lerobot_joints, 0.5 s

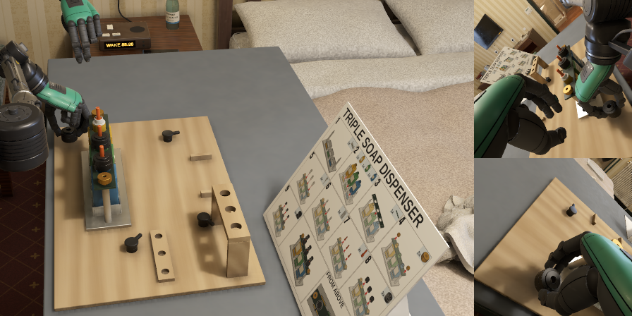R joints 103 -9 -92 92 54 -94 99, 429 199 56, 0 0 -100, 100 2 0, 28, tips 15 24 125, 23 66 125, 6 67 125, -10 42 56, -22 42 51. L joints 122 83 -95 101 140 -73 -64, 472 282 201, 13 -27 -96, -16 94 -28, 20, tips 15 -29 125, 24 -64 125, 6 -64 126, -10 -40 66, -21 -39 59. Torso joints 171. Base. Camera 483 -1174 902, 20 80 -56, 98 -22 4
{"right_j1.pos": 103.1, "right_j2.pos": -8.8, "right_j3.pos": -92.1, "right_j4.pos": 92.0, "right_j5.pos": 53.7, "right_j6.pos": -93.8, "right_j7.pos": 99.0, "right_grip.pos": 29, "right_thumb_x.pos": 14.7, "right_thumb_y.pos": 23.8, "right_thumb_z.pos": 124.7, "right_index_x.pos": 23.2, "right_index_y.pos": 66.0, "right_index_z.pos": 124.8, "right_middle_x.pos": 5.8, "right_middle_y.pos": 67.4, "right_middle_z.pos": 125.2, "right_ring_x.pos": -9.7, "right_ring_y.pos": 42.4, "right_ring_z.pos": 56.4, "right_little_x.pos": -22.0, "right_little_y.pos": 41.7, "right_little_z.pos": 51.0, "left_j1.pos": 121.9, "left_j2.pos": 83.2, "left_j3.pos": -94.9, "left_j4.pos": 101.1, "left_j5.pos": 140.1, "left_j6.pos": -73.4, "left_j7.pos": -63.9, "left_grip.pos": 21, "left_thumb_x.pos": 15.1, "left_thumb_y.pos": -29.1, "left_thumb_z.pos": 124.6, "left_index_x.pos": 24.1, "left_index_y.pos": -64.4, "left_index_z.pos": 125.3, "left_middle_x.pos": 6.2, "left_middle_y.pos": -64.4, "left_middle_z.pos": 125.8, "left_ring_x.pos": -10.0, "left_ring_y.pos": -40.0, "left_ring_z.pos": 66.0, "left_little_x.pos": -21.1, "left_little_y.pos": -39.3, "left_little_z.pos": 59.2, "t1.pos": 171.4, "forward.pos": 0.0, "left.pos": 0.0, "turn_left.pos": 0.0}

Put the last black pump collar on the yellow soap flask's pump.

{"right_j1.pos": 106.8, "right_j2.pos": 4.3, "right_j3.pos": -84.8, "right_j4.pos": 100.6, "right_j5.pos": 60.4, "right_j6.pos": -80.9, "right_j7.pos": 70.3, "right_grip.pos": 14, "right_thumb_x.pos": 14.7, "right_thumb_y.pos": 33.3, "right_thumb_z.pos": 122.7, "right_index_x.pos": 22.8, "right_index_y.pos": 63.6, "right_index_z.pos": 124.3, "right_middle_x.pos": 5.7, "right_middle_y.pos": 61.7, "right_middle_z.pos": 123.4, "right_ring_x.pos": -9.8, "right_ring_y.pos": 42.6, "right_ring_z.pos": 56.4, "right_little_x.pos": -21.4, "right_little_y.pos": 40.9, "right_little_z.pos": 51.4, "left_j1.pos": 121.9, "left_j2.pos": 83.2, "left_j3.pos": -94.9, "left_j4.pos": 101.2, "left_j5.pos": 140.1, "left_j6.pos": -73.4, "left_j7.pos": -63.9, "left_grip.pos": 21, "left_thumb_x.pos": 15.1, "left_thumb_y.pos": -28.9, "left_thumb_z.pos": 124.6, "left_index_x.pos": 24.1, "left_index_y.pos": -64.5, "left_index_z.pos": 125.3, "left_middle_x.pos": 6.2, "left_middle_y.pos": -64.3, "left_middle_z.pos": 125.8, "left_ring_x.pos": -10.0, "left_ring_y.pos": -40.0, "left_ring_z.pos": 66.2, "left_little_x.pos": -21.6, "left_little_y.pos": -39.3, "left_little_z.pos": 58.7, "t1.pos": 171.5, "forward.pos": 0.0, "left.pos": 0.2, "turn_left.pos": 0.0}
